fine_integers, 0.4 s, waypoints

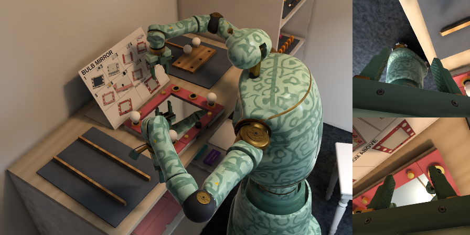R 583 -263 905, -1 2 -100, -70 -72 -1, 59. L 425 315 929, 1 -1 -100, 49 -87 1, 72. Base. Camera 97 1177 2029, 21 -70 -68, -97 -24 -5
58284,-26269,90478,-28982,11754,246,5932,42481,31454,92949,30312,7928,180,7202,0,0,0

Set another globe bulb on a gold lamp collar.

56235,-37519,90114,-31180,2708,135,5932,42486,31450,92951,30324,7931,189,7202,-9,-5,-1
